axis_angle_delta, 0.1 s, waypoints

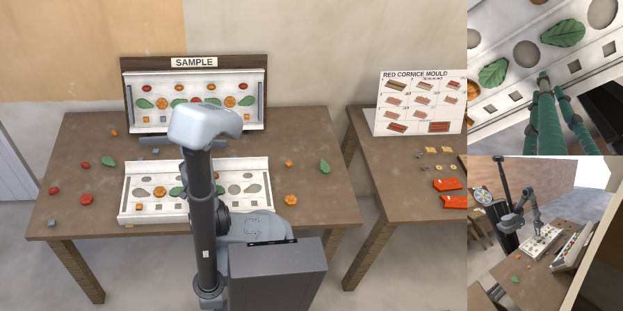R 343 196 60, 0 1 -100, 21 -98 -1, 35. Base. Camera -488 156 1314, 64 -7 -76, -9 -100 2

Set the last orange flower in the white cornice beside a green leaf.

position: 0.1 -6.9 1.7; rotation: 0.02 -0.05 1.00 5.7; gripper: 6.4
base: 0.0 0.0 0.0
